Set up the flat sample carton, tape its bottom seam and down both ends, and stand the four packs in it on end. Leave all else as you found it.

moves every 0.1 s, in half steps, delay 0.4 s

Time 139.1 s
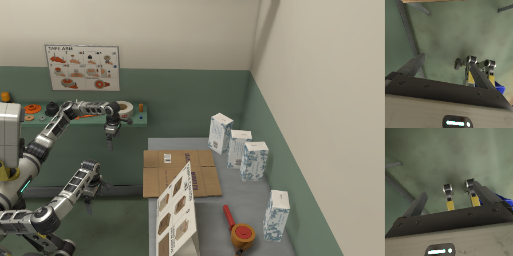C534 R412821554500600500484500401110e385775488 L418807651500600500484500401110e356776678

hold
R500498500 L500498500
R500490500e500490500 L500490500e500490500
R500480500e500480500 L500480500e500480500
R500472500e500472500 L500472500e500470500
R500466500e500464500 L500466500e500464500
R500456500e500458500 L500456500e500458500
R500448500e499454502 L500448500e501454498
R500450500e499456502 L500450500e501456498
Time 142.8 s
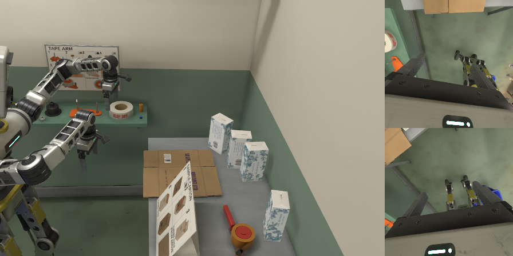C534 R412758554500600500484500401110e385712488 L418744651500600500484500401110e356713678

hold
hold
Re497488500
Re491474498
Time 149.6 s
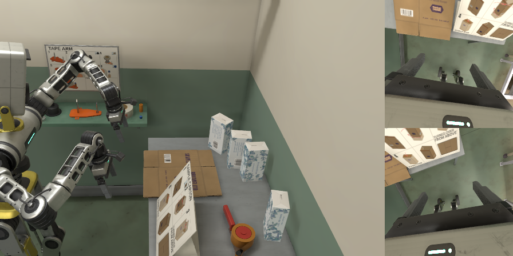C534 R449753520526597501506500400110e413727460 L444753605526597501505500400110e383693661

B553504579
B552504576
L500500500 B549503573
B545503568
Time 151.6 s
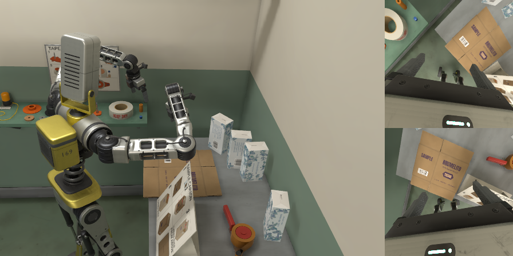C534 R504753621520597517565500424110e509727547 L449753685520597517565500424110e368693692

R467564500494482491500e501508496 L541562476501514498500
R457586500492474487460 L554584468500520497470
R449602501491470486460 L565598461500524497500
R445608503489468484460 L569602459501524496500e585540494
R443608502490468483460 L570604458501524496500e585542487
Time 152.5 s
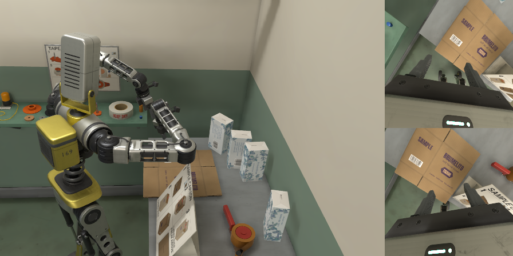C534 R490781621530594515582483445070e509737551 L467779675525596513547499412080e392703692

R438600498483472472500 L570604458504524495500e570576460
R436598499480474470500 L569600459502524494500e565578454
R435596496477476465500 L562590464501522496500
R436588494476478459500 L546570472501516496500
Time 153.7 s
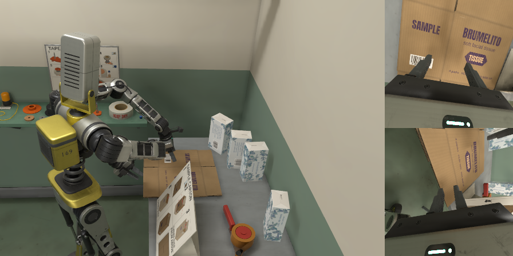C534 R455836620576564507564423506024e475772595 L498827656534594503510500400080e421738676

hold
hold
R501500498
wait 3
R504512501e500498503 L500522500
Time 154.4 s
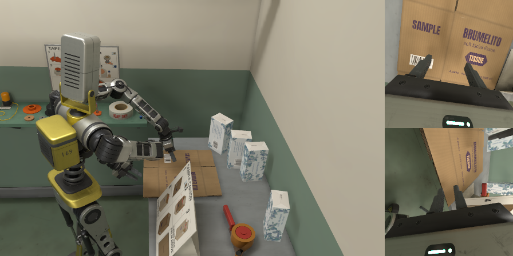C534 R454836620576564507564423506024e475772594 L498827656534594503510500400080e421738676

R512526501 L500546500
R516536502 L498570499e500560487
R519542502 L500578500
R519536502 L498570499
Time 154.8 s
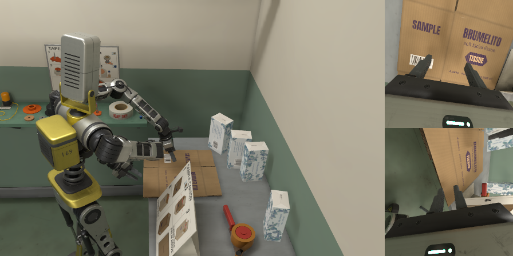C534 R455837620576564507564423506024e475772595 L498828657535594503510500401080e422739675

R517524500 L500550500
R517512500 L500532500
R516504502 L500520500
R515500504 L500512500
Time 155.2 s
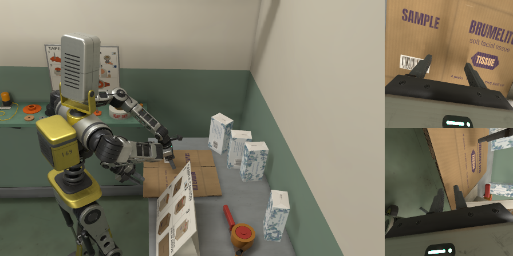C534 R459845620577564507564423506024e475774593 L498844656534594503510500400080e422752672

R513500502
R509494502
R506486502
R506474502501500496500
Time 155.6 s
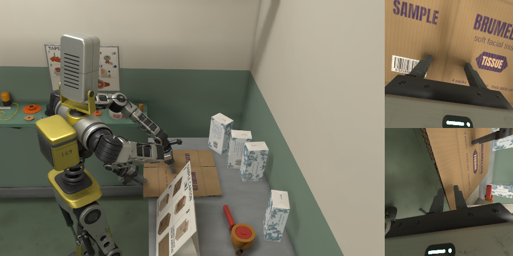C534 R462847620576564507564423506024e476773592 L498847656535594503510499400080e422755670

R509462502502500491500
R514454501501500488500e510476510
R520450503500502490500e514472508
R526452505502502491500e520470503
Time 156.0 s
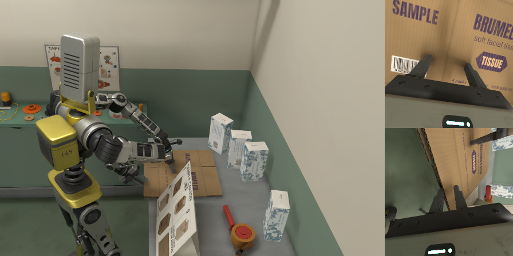C534 R463844620577564508563423506025e478772592 L498847656535594502510499401080e422755670

R532456504502500494500e524468498
R535464504
R532474504501498498500
R516498505509490502500
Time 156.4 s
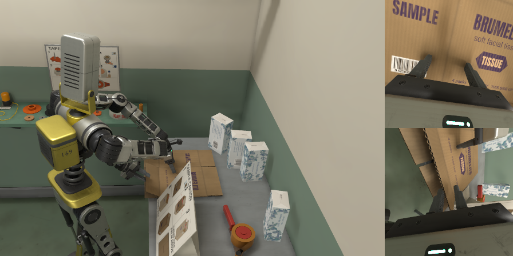C534 R467835621580559507559419506025e481767593 L499847656535594502510499401080e422755670

R500522503516480505500
R496536499519472505500
R498540499520470503500
R509536502523470503500e515512474
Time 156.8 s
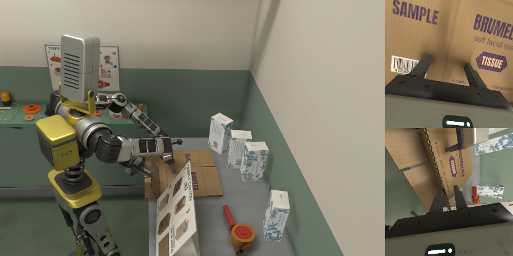C534 R472830621580559512558419505024e486762591 L499847656535593502510499401080e422755670

R519532502523470503492e525512461
R522530501520472503500e525514454
R520526500519476502483e522514454 L494512501502502504500
R511518498512484504500e516510462
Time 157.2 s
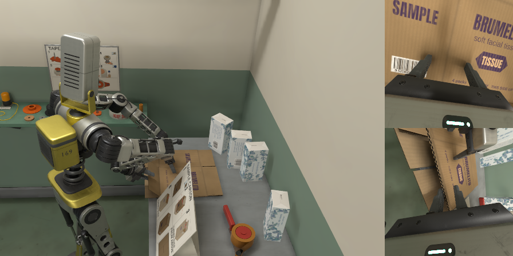C534 R471837622573557537560420505024e488764588 L499847656536593503510499401080e422755670

R506510502505494506500e513504472
Re506504485
hold
hold
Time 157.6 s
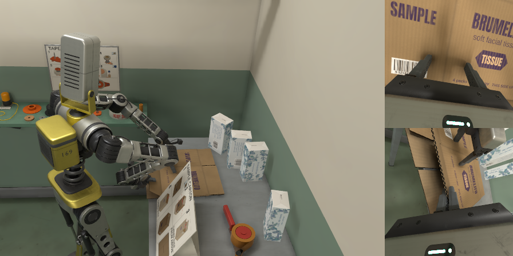C534 R474842621564553555560421507003e493766579 L499847657535593503510500401080e422755670

L493500502
L491484508
L491456531
L491432556500500500460e478446549
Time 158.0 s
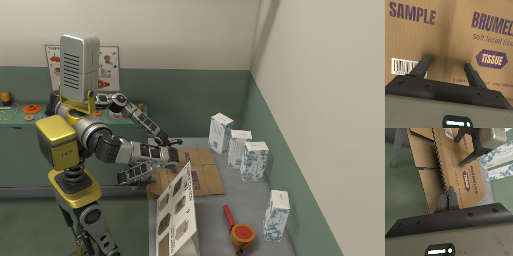C534 R474842621564554556561421507003e493766577 L499847657535593504510500401080e422755670

L486422582500500500460e469444557
R498502503500500507500 L482420600499500502460e455446559
R494476505496498509500e520484477 L481418608499500502476
R488444506492496514500e533474457 L481420608
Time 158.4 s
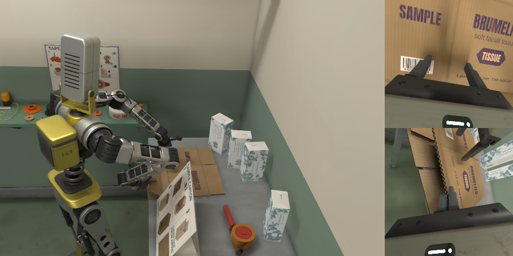C534 R475842621563553556561421506003e493767577 L497838663535594504510500400068e419748677

R485420514494498518500e537474445 L482420607
R485410526497500520500e532470454 L481420608
R496400535497498523500e533444467 L475420606498504499500
R511392538498498526500e535418471 L467422600497508498500
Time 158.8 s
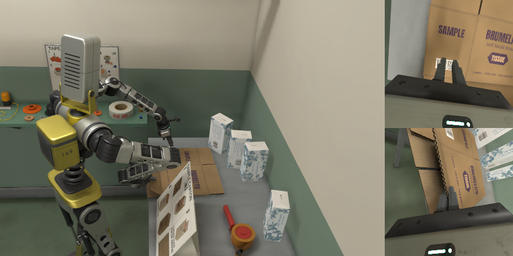C534 R474837622559559555565425510003e497763573 L493821685534594503510500400016e409738688

R532386537498500529500e535400457 L447426583495520494500
R549382535497500530500e532392439 L426430564491534488500
R553380525496498532500e522398424 L406434551488546483500
R550382513497496533500e510412414 L396436544487552480500
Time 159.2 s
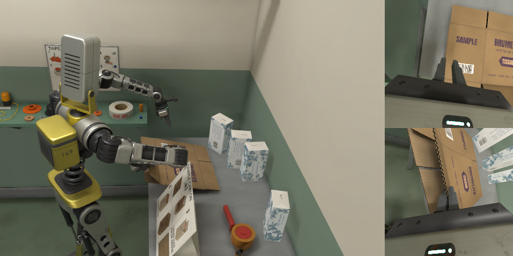C534 R473815629548571552578438513003e504752565 L487803708535594501507499400016e399732695

R548390499496492535500 L391436538487554478500
R547398491495488534500 L391434538488554473500
R546408489493484532500 L390434539487554470500
R543420493493480532500 L392438536489552469500
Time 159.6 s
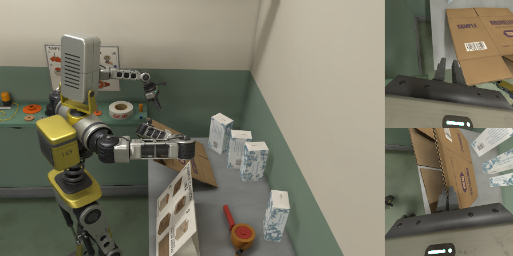C534 R483790634528582550590459516003e509730549 L468788720543588482475492403016e378731703

R539434502490476533500 L407450523489542472500
R534446511490474530500 L431466505491534476500e477500500
R525460524489472527500 L466490479494522485500
R519470535489472524500 L493512457496510495500
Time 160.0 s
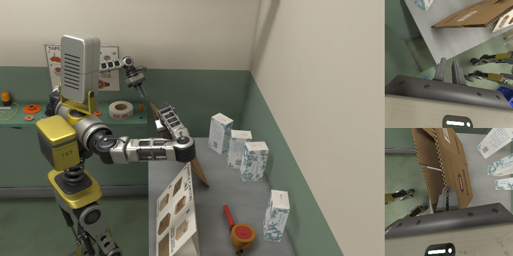C534 R493769632501588547594484529003e508722536 L444774728549575457439495421016e363733704

R510482543490474523500 L511522443498504499500
R503488545491478518500 L517524438
R497494543492482514500 L517526438
R491498538493484512500 L515524444
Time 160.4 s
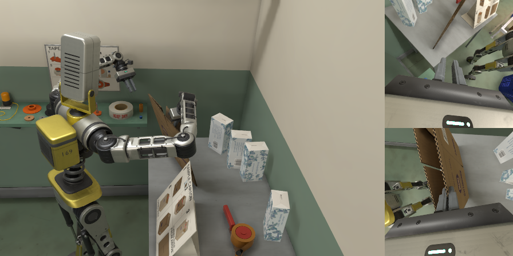C534 R499759637473589535587507549003e509721546 L435770725550567445426500433016e356734704

R486500525497488508500 L513518457
R482500511499492502500 L509510472
L504504485
R496498499503500500500
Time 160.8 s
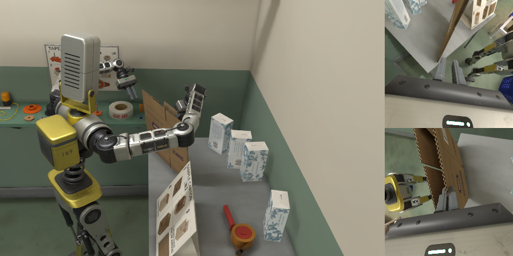C534 R499758646457587523577522560003e506722564 L438776712550567445426500433016e350737703

R500500500
hold
R500500500500500503500
R500498500
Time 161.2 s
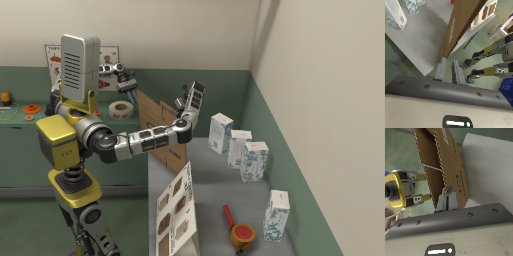C534 R496758647456587521575522563003e506722566 L440777708550567445426500433016e350737703

B504500500
B517500500
B533500500
B544500500
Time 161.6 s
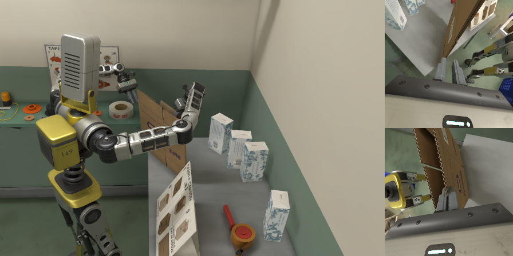C534 R496758647455587521574523563003e506722566 L440777708550567444426500433016e350737703

B545500500
B537500500
B521500500
hold
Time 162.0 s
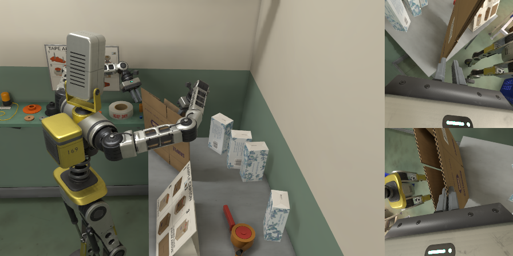C534 R506758655456587521575522563003e515722574 L449777716550567445426500433016e359737711

hold
hold
hold
hold
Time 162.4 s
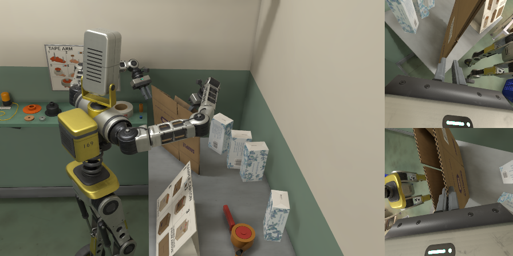C534 R514758662455587521574523563003e523722581 L457777723549567444425500433016e367737718

hold
hold
L507500490
L516502479
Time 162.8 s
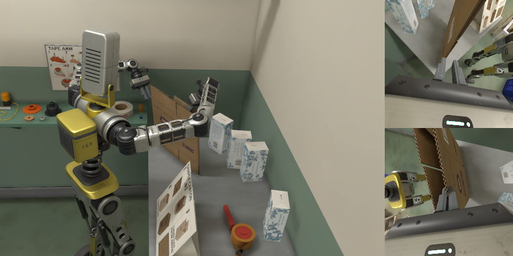C534 R513758662456587521574523563003e523722580 L457777723550567444426500433016e366737717

L519502475
L521500473
L518500476
L512500481
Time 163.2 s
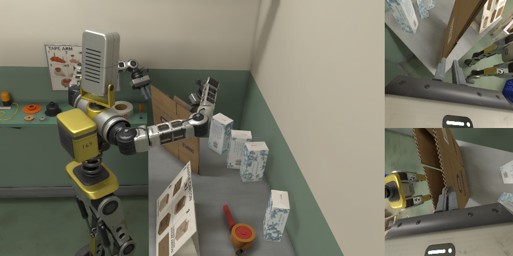C534 R513758662456587521574523563003e523722580 L458777720550567444425500433016e367737717

L500498483500496500500
R500498500502498501500 L490498480500492500500
L482500474500490500500
L477500470500488500500
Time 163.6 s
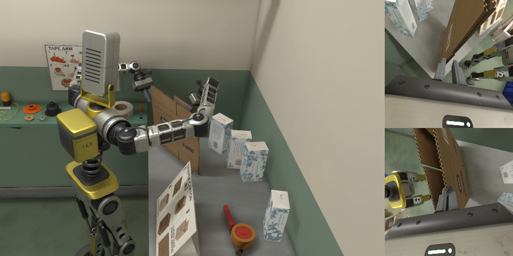C534 R513758662456587521574523563003e523722580 L462777715550567444425500433016e368738717

L475500466500486500500
R502498501503504500500 L475500461500484500500
L474500455500482500500
R502498504504506498500 L476500449500482500500
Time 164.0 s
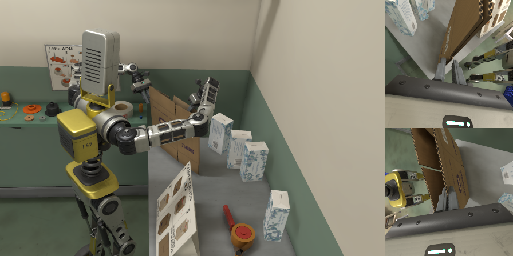C534 R513758661455587520573523564003e522722581 L459777710554567449431500428016e361737716

R504498505505508496500 L480500440500486500500
R507498508506510495500 L487500435
R512500511509510494500 L494500432497498500500
R515502514509510494500 L502500431497498500500
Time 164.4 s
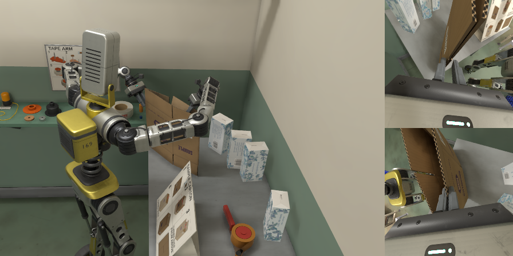C534 R513758661455587519572523566003e522722581 L454777701560567457441501419016e349736712

R519502515508510493500 L513502427
R518504516508512493500 L526504422500500500500e534496518
R517506518 L542502421500494500497e555496524
R513506520507510500500 L552498421500488500500e569504528
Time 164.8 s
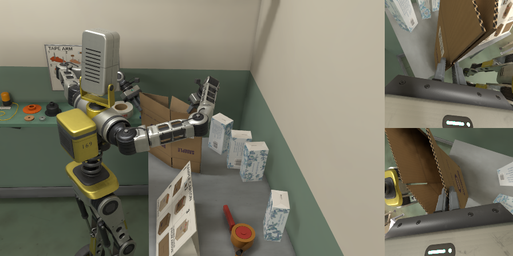C534 R515757662458588522572517567005e523721580 L451777688563567460446501416018e345735710

R505506519 L561498423498482499500e591506529
R501506516 L565498424498478496500
R497504510 L567498428501476496500
L567498438500474497500
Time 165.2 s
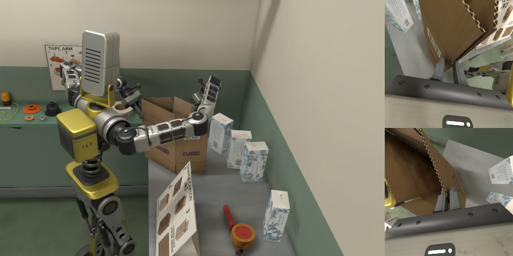C534 R521757664463589526574512566006e522721581 L458778674564569465452500412024e353735714

L566498450500476497500
L563496463500478497500
L552496474500482497500
L538498486500488497504
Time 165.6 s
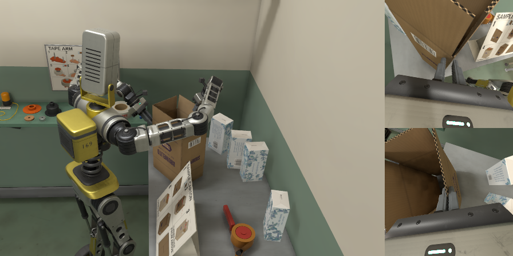C534 R522757665462588528575511565003e522721582 L470777659570568478469500405016e377738718

L501500506501502498500
R497502500 L462500527500518500500
L439502544500526500500
L435502553500530500500
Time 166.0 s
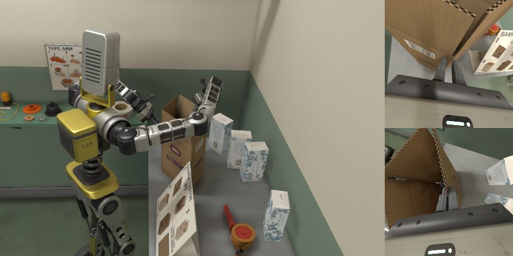C534 R521757665463588528575511565003e522722582 L480777653573567487482500402020e395742716

L438500561500530500500
L445498569500528500500
L447500570500524500500
L449500567500520500500
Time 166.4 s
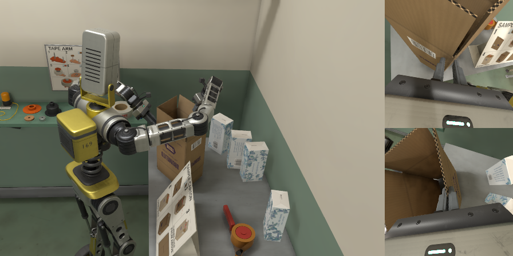C534 R521757665462588528575512565003e522722582 L469778661569567475466500406020e373738718

L450500563501514498500
L453500555500510500500
L470500533500506500500
L490500513
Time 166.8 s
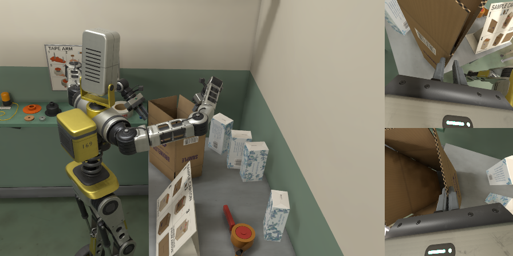C534 R521758665462588528576512564003e522722582 L457777675564567463450500413020e352735713

hold
hold
hold
hold
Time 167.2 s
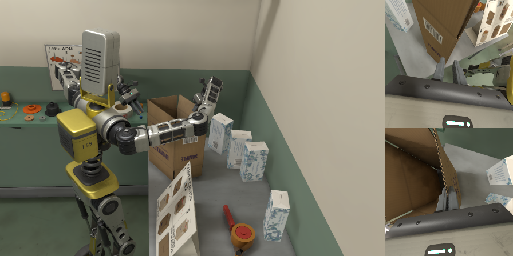C534 R521758665462588528576512564003e522722582 L450777683563567460446500416020e344734709

L499470502500500500540
L496434505500500500540
R500502500 L493398510500500500540
L494374508500500500540
R500504500 L509376502502504501500e530472513
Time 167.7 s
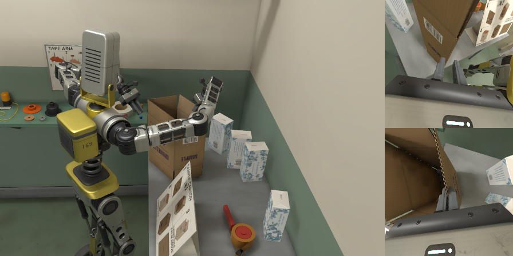C534 R521758665462588528576512564003e522722582 L451777683563567460446500416021e344734709

L532398491502510504500e564468528
L571440473507518508500e611460539
L605480457510526510500
L624498446512530511500
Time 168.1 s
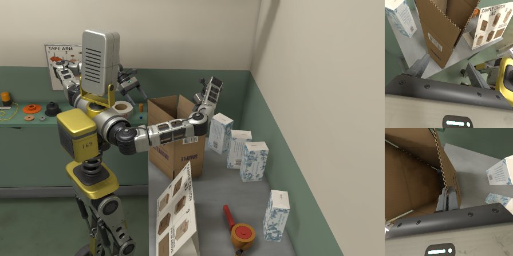C534 R521758665462588528576512564003e522722582 L449753685563567460446501416100e346730710

L624504446510530513500
L602504455508526509500e641474486
L573510467506518505500
L536530485503508502500
